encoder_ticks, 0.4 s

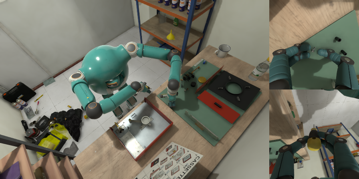R joints 122 34 -89 109 -70 43 89, 321 163 34, -23 50 -83, -97 -13 19, 22, tips 0 -21 145, 12 16 146, -12 20 146. L joints 87 63 -51 97 -95 99 -161, 528 226 7, -1 0 -100, -84 54 1, 16, tips 0 17 130, 12 -16 130, -12 -17 130. Torso joints 411. Base. Camera 836 -185 972, -50 24 -83, 60 79 -13
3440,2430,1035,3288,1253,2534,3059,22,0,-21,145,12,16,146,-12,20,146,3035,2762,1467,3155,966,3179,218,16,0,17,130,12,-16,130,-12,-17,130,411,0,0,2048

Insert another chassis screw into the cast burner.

3440,2430,1035,3288,1253,2534,3059,8,0,14,125,12,-16,127,-12,-13,128,3048,2763,1475,3152,976,3195,316,16,0,18,130,12,-16,130,-12,-16,131,412,0,0,2048
